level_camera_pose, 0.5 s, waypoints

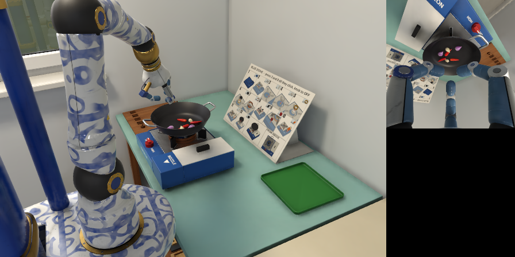R -121 444 1000, 15 92 37, -62 -21 76, 25, tips 0 -21 133, 18 10 132, -18 11 132. Base. Camera 738, -2 50 87, 100 5 0
R470611500515592537438479576025t500500500i500500500m500500500 B500500500

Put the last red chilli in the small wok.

R470610499514592538435479573025
